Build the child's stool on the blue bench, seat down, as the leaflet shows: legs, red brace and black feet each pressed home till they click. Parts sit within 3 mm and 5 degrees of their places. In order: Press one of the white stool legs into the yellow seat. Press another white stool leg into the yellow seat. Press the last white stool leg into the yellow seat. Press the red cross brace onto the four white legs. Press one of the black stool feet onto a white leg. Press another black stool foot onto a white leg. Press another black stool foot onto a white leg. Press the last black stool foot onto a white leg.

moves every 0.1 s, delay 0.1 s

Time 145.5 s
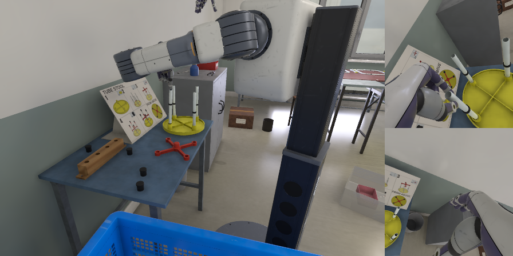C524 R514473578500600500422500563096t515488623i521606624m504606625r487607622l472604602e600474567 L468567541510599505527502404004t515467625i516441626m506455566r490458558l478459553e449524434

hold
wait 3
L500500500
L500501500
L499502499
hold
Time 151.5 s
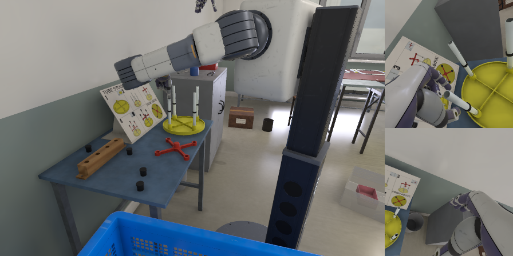C524 R514473578500600500422500563096t515488623i521606624m504606625r487607622l472604602e600474567 L465578539510599506527503404022t515479624i515428625m506457573r490461564l479462557e449530431

L500485500r500500502l500500501
L500475500l500500501
L500468500r500499501l500500501
L500471500r500499501
L500478500
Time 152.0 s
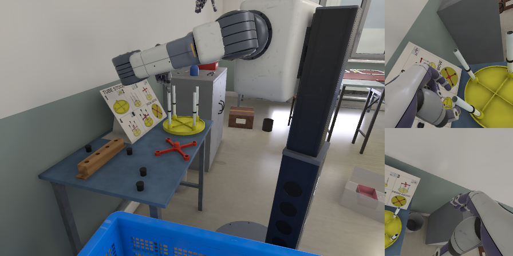C524 R514473577500600500422500563096t515488623i521606624m504606625r487607622l472604602e600474567 L465566539510599506527503404021t515478624i515428625m506457574r490460566l478461559e448525432

L500488500
hold
hold
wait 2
Lt500505501i501493501m500500507
Lt500516502i500482502m499496525
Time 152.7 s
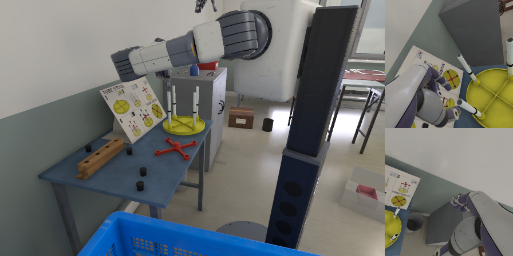C524 R514473578500600500422500563096t515488623i521606624m504606625r487607622l472604602e600474567 L465563539510599506527503404022t515479624i515426626m506457575r490460566l478461559e448523432

Lt500527500i503474500m498472545
Lt500528498i507478499m499449543
Lt500519497i506484497m500444524
Li505492498m502465505
Lm502483499
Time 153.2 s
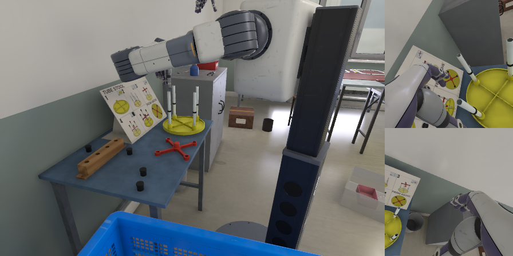C524 R514473578500600500422500563096t515488623i521606624m504606625r487607622l472604602e600474567 L465563539510599506527503404096t515511623i522395625m505400626r490460566l478461559e448523432

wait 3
Lm500499500
hold
L497502498t500485501i500514501m500511500
L491507492500501500500t500484501i500515501m500512500
L484514485500502500500t500486500i500513500m500512500e494503482
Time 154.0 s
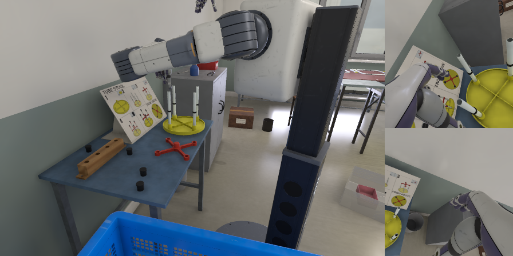C524 R514473578500600500422500563096t515488623i521606624m504606625r487607622l472604602e600474567 L465564539510599506527503404088t515504624i523403626m506400625r490460566l478461559e447524431

L477521477500504501500t500488500i501511500m500512500
L477527470499506501500t500487500i501512500m500512500
L482533463499508502500t500493500i500511500m500512500
L493536461499510502500t500496500i500505500m500506500
L506538460499511503500t500497500i500503500m500505500
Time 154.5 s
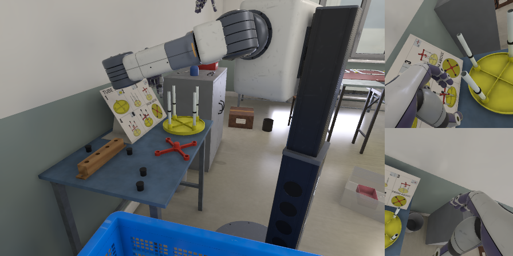C524 R514473578500600500422500563096t515488623i521606624m504606625r487607622l472604602e600474567 L455576525508600504517502402051t515486624i524421625m506418625r490460566l478461559e444529415

L516538462499512503500t500502500i500501500m500501500
L522538463499512503500t500496500i500504500m500503500r500500499e501512470
L525537464499511502500t500498500i500501500r500501500e502510472
L526536465499511502500t501493500i500503500m500503500r500500499
L527537465499510502500t500499500i500499500m500501500r500500501
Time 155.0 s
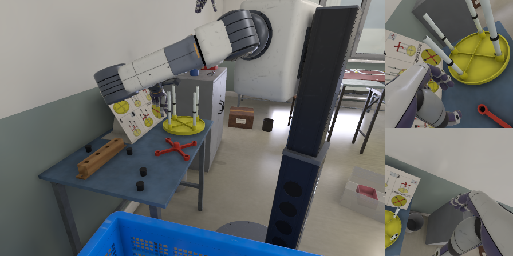C524 R514473578500600500422500563096t515488623i521606624m504606625r487607622l472604602e600474567 L464595506504600501498501400045t515483624i524424625m506422625r490460566l478461559e445535400

L527537464499509502500t500501500
L526535466500508502500i500498500
L523531469500506501500
L519525476500504501500
L513518483
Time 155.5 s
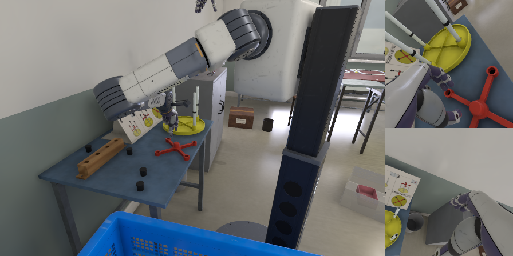C524 R514473577500600500422500563096t515488623i521606624m504606625r487607622l472604602e600474567 L476612490501600500484500401045t515483624i524423625m506423625r490460566l478461559e449542389

L508511490
hold
hold
hold
L499505500t500495500i500505500m500505500
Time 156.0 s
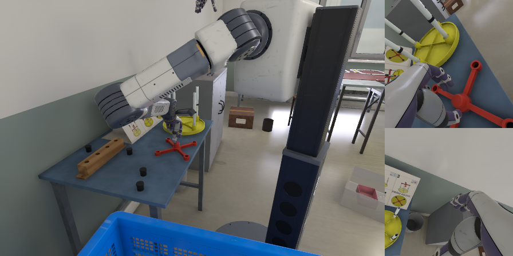C524 R514473578500600500422500563096t515488623i521606624m504606625r487607622l472604602e600474567 L479616486500600500483500401045t515483624i524423625m506423625r490460566l478461559e450543387

L499511500
L500517500t500495500i500505500m500505500
L501518500t500496500i500505500m500505500
L500514500t500496500i500505500m500505500
L500508500t500496500i500505500m500505500
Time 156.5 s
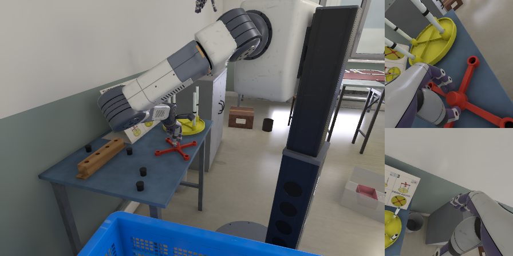C524 R514473578500600500422500563096t515488623i521606624m504606625r487607622l472604602e600474567 L479622486500600500483500401031t515477624i524431625m506431625r490460566l478461559e452546388

Lt500496500i500505500m500505500
Lt500496500i500505500m500505500
Lt500496500i500505500m500505500
Lt499500500i500506500m500500499
Lt501490497i499505498m500504498r500500499
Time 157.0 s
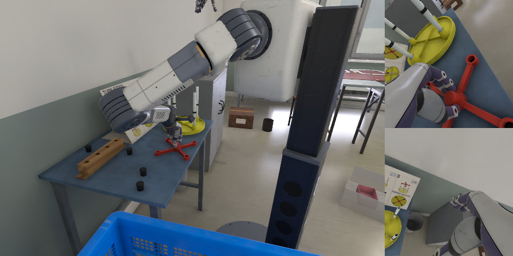C524 R514473578500600500422500563096t515488623i521606624m504606625r487607622l472604602e600474567 L479623486500600500483500401022t515474625i524437626m506436626r490460566l478461559e452546388

Lt502479493i498508496m499509496r500500497l501499498
Lt502477493i498508497
Lt502480494r500500497l501499497
Li499510497r500500497
L500499500m500509497r500500497l500500498
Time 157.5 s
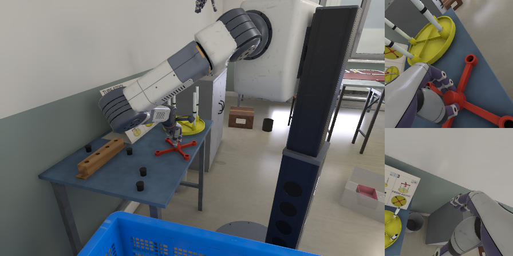C524 R514473577500600500422500563096t515488623i521606624m504606625r487607622l472604602e600474567 L479623486500600500483500401020t515472624i524437625m506437625r490460563l479460556e452546388

L500494500r500500497l500500498
L500488500
L500482500t501481494r500499497l500499498
L500478500e493488499
L500479501r500499497l500499498
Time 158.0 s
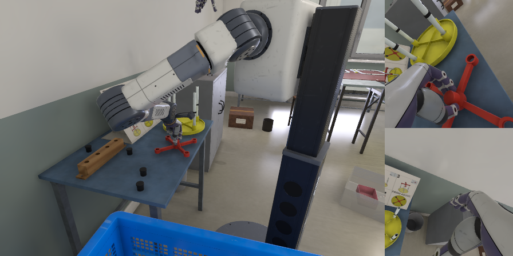C524 R514473577500600500422500563096t515488623i521606624m504606625r487607622l472604602e600474567 L479617486500600500483500401019t515472624i524438625m506437625r490459559l479459553e450544387

L500484500
L500492500
Li498509497m500510496r500499499l500499499
hold
hold
L502491505i498510497r499499499
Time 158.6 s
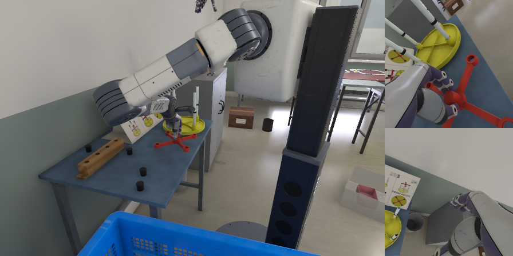C524 R514473577500600500422500563096t515488623i521606624m504606625r487607622l472604602e600474567 L479613486500600500483500401020t515472624i524437625m506437625r490458556l478458551e449541387

L505482510
L508470517500499500500t502478493i498511496m500511495
L510463520r500499500
L512457524500498500500t502477492
L513454526500498500500t503474491i498512496m499513495
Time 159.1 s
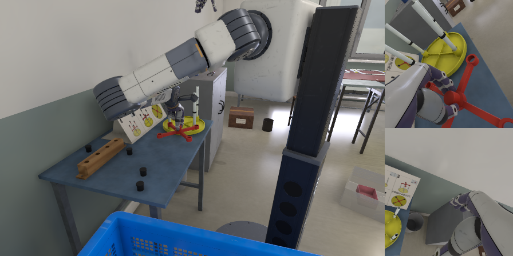C524 R514473577500600500422500563096t515488623i521606624m504606625r487607622l472604602e600474567 L483599494500600500485500401019t515472624i524438625m507437625r490457556l478458551e447539394

L514452527500498500500t503473490i498513495m499513494
L513452527500498500500e494484535
L512452528500497501500e495482537
L512453528500497501500e497482538
L512453529501497501500e499482539
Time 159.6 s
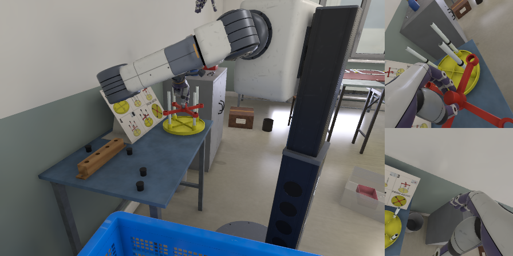C524 R514473577500600500422500563096t515488623i521606624m504606625r487607622l472604602e600474567 L489575507499600500489500401019t515471624i524438625m506437625r490457556l478458551e445532411

L509455532501497500500e501480539
L505460537500497500500
L500466542500497500500
L495476548501497501500
L491486553501497501500
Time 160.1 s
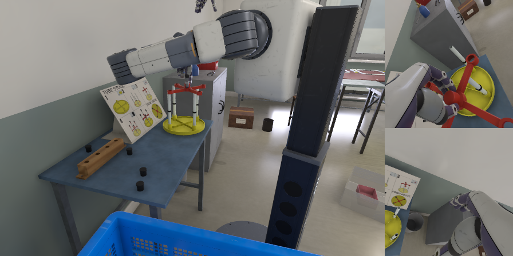C524 R514473577500600500422500563096t515488623i521606624m504606625r487607622l472604602e600474567 L491557526499600501494501400019t515471624i524438625m506437625r490457556l478458551e447523431

L489496555501497501500
L488502553
L489509547
L492515539501499501500
L495516526
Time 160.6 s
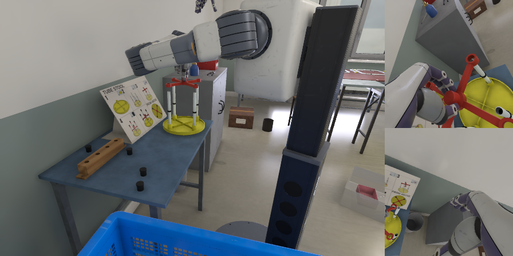C524 R514473578500600500422500563096t515488623i521606624m504606625r487607622l472604602e600474567 L486558551498600501497501400019t515471624i524438625m506437625r490457556l478458551e457521449

L497513516
L498508507
hold
hold
hold
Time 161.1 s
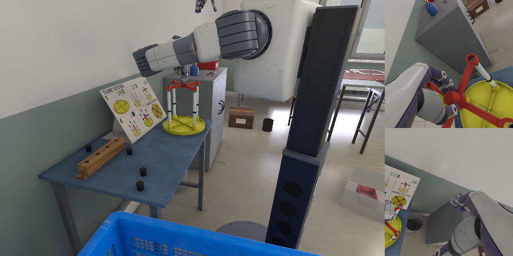C524 R514473577500600500422500563096t515488623i521606624m504606625r487607622l472604602e600474567 L485562555497600502498502400019t515471624i524438625m506437625r490457556l478458551e460523452

hold
L500502499499499499500
L501504499498499499500
L501506499
L501506500499500500500
L501506500
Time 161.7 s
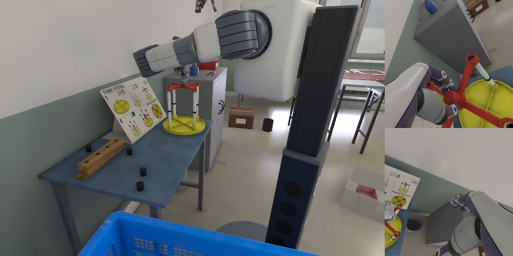C524 R514473578500600500422500563096t515488623i521606624m504606625r487607622l472604602e600474567 L485564555498600500499500400019t515471624i524438625m506437625r490457556l478458551e460524452

L501506500
L500506500
L500506500
L500506500e500500501
L500506500e500500501
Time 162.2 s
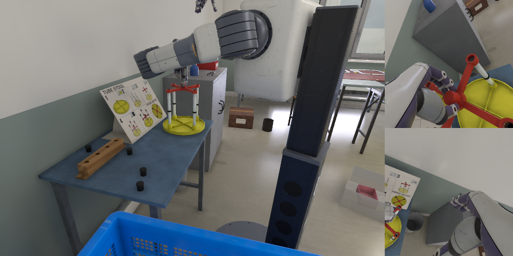C524 R514473578500600500422500563096t515488623i521606624m504606625r487607622l472604602e600474567 L485567555498600500499499400019t515472624i524438625m506437625r490457556l478458551e460525452

L500505500
L500504500
hold
hold
hold
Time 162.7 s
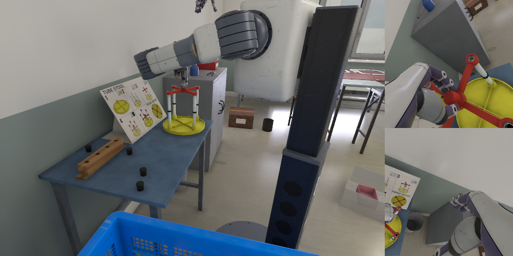C524 R514473578500600500422500563096t515488623i521606624m504606625r487607622l472604602e600474567 L485569555498600500499500400019t515472624i524438625m506437625r490457556l478458551e460525452

L500509500
L500519500
L500528500
L500530500
L500531500
L500530500
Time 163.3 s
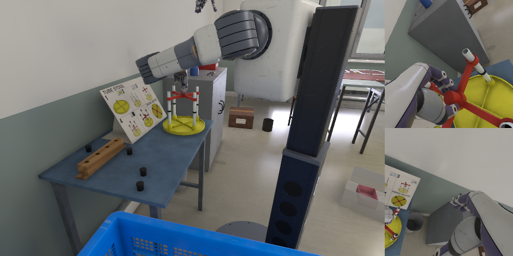C524 R514473578500600500422500563096t515488623i521606624m504606625r487607622l472604602e600474567 L485580555498600499499499400019t515472624i524438625m506437625r490457556l478458551e463532451

L501526499
L500522500e504507500
L500517500
L500512500
L500510499
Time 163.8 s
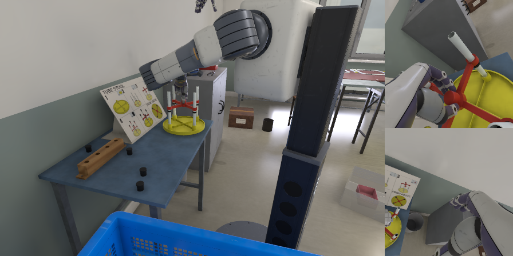C524 R514473578500600500422500563096t515488623i521606624m504606625r487607622l472604602e600474567 L485591555498600499499499400019t515472624i524438625m506437625r490457556l478458551e465536451

L500510499
L500513499
L500515499t504473490i497512496m499513494
L500516499t503473490m499512495
L499517499
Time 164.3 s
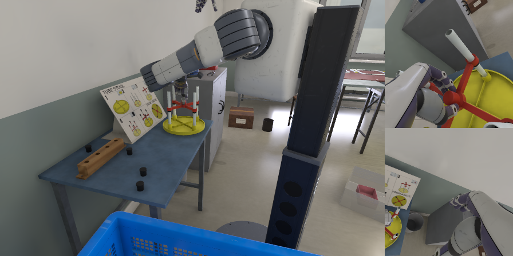C524 R515473577500600500422500563096t515488623i521606624m504606625r487607622l472604602e600474567 L486592555498600501499501400019t515472624i524439624m506438624r490457556l478458551e465537451

L499516499
L499515499
L499508499
L499502499
L499501499
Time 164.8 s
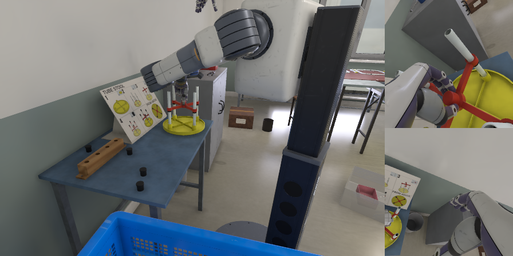C524 R515473577500600500422500563096t515488623i521606624m504606625r487607622l472604602e601474567 L486592555498600500498500400019t514472624i523438625m506438624r490457556l478458551e465536451

L499501499
hold
hold
hold
L499501500t501486496i499507498m500507498
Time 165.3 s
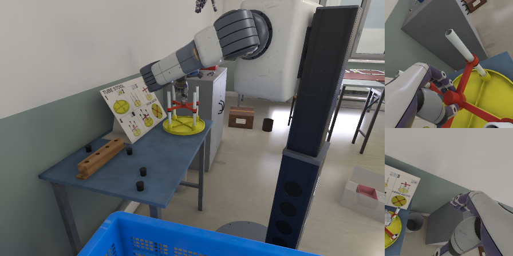C524 R514473577500600500422500563096t515488623i521606624m504606625r487607622l472604602e600474567 L486592555498600500498500400019t515472624i523438625m506437624r490457556l478458551e465536451

L499500500t500500499i500501500m500501500
L499498500t500502500i500498500m500498500
L499495499t500504500i500496500m500496500
L500488499t500508500i500489500m500490500r500501502l500501501
L500481499i500489500m500490500r500500504l501502505
L501474493500499500500i500492500m500493500r500501505l500501503
